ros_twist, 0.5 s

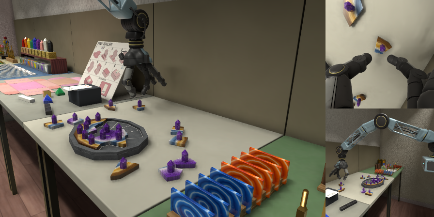R 912 189 933, 4 -1 -100, 100 9 4, 35, tips 0 -30 176, 30 124 157, 0 27 178, -30 125 157. Base. Camera 279 -646 1171, 65 70 -29, 74 -68 1

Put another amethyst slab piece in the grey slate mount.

twist: {linear: {x: 0.020, y: 0.013, z: -0.017}, angular: {x: 0.00, y: 0.00, z: 0.00}}
gripper: {position: 0.035}
thumb: {thumb_x: 0.000, thumb_y: 0.000, thumb_z: 0.000}
index: {index_x: 0.000, index_y: 0.000, index_z: 0.000}
middle: {middle_x: 0.000, middle_y: 0.000, middle_z: 0.000}
ring: {ring_x: 0.000, ring_y: 0.000, ring_z: 0.000}
cmd_vel: {linear: {x: 0.000, y: 0.000}, angular: {z: 0.000}}
